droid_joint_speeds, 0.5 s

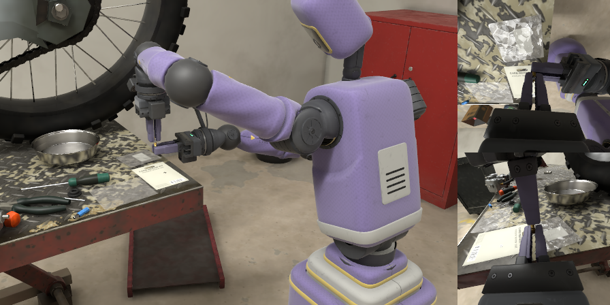R joints 64 -22 -66 67 -109 17 -33, 360 333 31, 13 99 0, 99 -13 0, 5. L joints 4 118 15 98 117 -87 7, 363 340 64, 1 -1 -100, -13 -99 1, 4. Torso joints 106. Camera -538 761 447, 75 -52 -39, -56 -83 2

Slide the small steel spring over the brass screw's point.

[0.00, 0.00, 0.00, 0.00, 0.00, 0.00, 0.00, 0.93, -0.01, 0.01, 0.01, 0.00, 0.01, 0.01, 0.00, 0.92, 0.000]
